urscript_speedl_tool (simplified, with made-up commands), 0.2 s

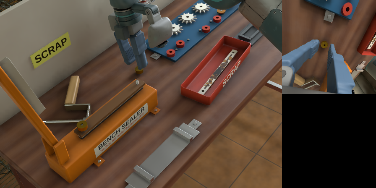R -57 700 847, 15 98 -14, 74 -20 -64, 30. Base. Camera 740, -6 69 72, 100 8 0

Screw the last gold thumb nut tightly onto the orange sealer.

speedl(in_tool([-0.004, 0.000, 0.018, 0.00, 0.00, 0.00]), a=5)
rq_move(170)
set_base([0.000, 0.000, 0.00])
